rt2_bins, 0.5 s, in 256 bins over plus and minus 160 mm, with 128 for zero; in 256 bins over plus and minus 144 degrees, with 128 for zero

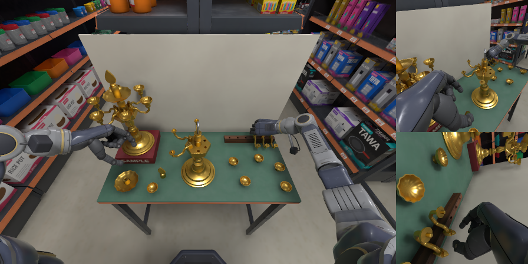R 663 -299 78, 62 2 -78, -1 100 3, 15, tips 15 26 124, 15 68 125, 7 43 74, -10 40 66, -21 39 60. L 386 211 292, -6 -52 -85, -90 40 -18, 32, tips 15 -14 124, 15 -79 125, 6 -43 74, -10 -40 66, -21 -39 59. Base. Head 0 47. Camera 113 0 673, 68 0 -73, 0 -100 0

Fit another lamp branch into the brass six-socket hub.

0 128 128 105 127 128 128 244 128 134 128 128 121 128 128 128 128 128 128 128 128 128 128 128 128 128 128 128 128 170 128 128 128 128 128 128 128 128 128 128 128 128 128 128 128 128 128 128 128 128
